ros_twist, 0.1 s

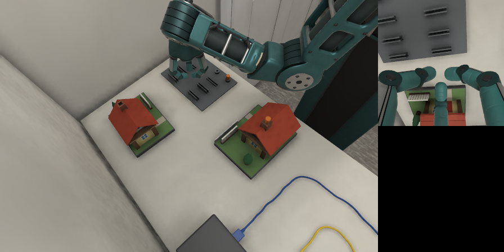R 294 -301 954, 2 -5 -100, 53 84 -3, 15, tips 0 -17 150, 13 7 149, -14 8 150. Base. Camera 493 116 1464, -17 -46 -87, -83 55 -13

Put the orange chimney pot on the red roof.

twist: {linear: {x: -0.217, y: 0.023, z: -0.053}, angular: {x: -0.14, y: 0.03, z: 0.23}}
gripper: {position: 0.028}
thumb: {thumb_x: 0.000, thumb_y: 0.000, thumb_z: 0.000}
index: {index_x: 0.000, index_y: 0.000, index_z: 0.000}
middle: {middle_x: 0.000, middle_y: 0.000, middle_z: 0.000}
cmd_vel: {linear: {x: 0.000, y: 0.000}, angular: {z: 0.00}}
